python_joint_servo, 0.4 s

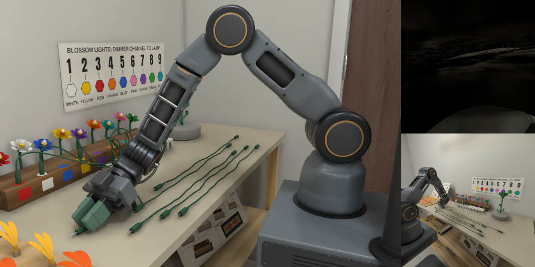R joints -18 41 109 100 52 33, 499 297 22, 16 87 -47, -98 19 1, 20. Torso joints 391. Base. Camera 51 790 366, 37 -89 -25, -92 -38 0
arm.servo_j([-0.317, 0.722, 1.908, 1.752, 0.905, 0.583])
arm.gripper.move(0.020)
torso.move(0.391)
base.move(0.000, 0.000, 0.000)

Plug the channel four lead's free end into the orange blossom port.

arm.servo_j([-0.317, 0.725, 1.910, 1.758, 0.905, 0.576])
arm.gripper.move(0.000)
